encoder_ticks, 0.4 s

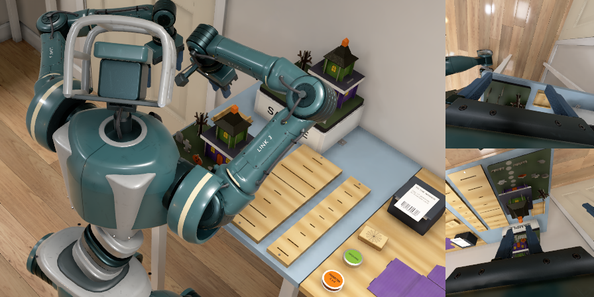R joints 141 20 -99 113 -66 84 97, 362 -30 305, 41 -5 -91, 14 99 2, 26. L joints 93 50 -79 104 95 -102 136, 449 229 162, 0 0 -100, 99 -14 0, 110. Torso joints 328. Base. Camera -681 -666 1320, 61 36 -71, 58 -81 9
3654,2279,924,3333,1292,3005,3150,26,3111,2621,1144,3229,3134,884,3599,110,328,0,0,2048

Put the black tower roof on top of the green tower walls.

done
